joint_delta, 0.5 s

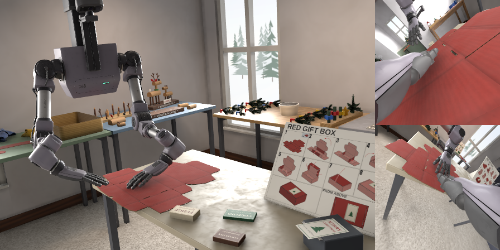R joints 19 13 86 55 -94 -73, 510 -237 789, 5 9 -99, 19 98 10, 29, tips 55 104 74, 30 143 97, 5 154 102, -20 147 96, -44 123 85. L joints 24 -7 66 45 -86 -87, 512 53 725, 2 -25 -97, -4 97 -25, 29, tips 56 -104 74, 30 -142 98, 5 -153 102, -20 -143 98, -45 -123 84. Torso joints 442. Base. Camera 1934 -521 1366, -85 48 -23, 51 86 -9

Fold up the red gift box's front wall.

R409587454700681464499t501500500i500500500m500500500r500500500l500500500 L478475524441513526485i500501502m500512512r500502502l500500500 B500500500
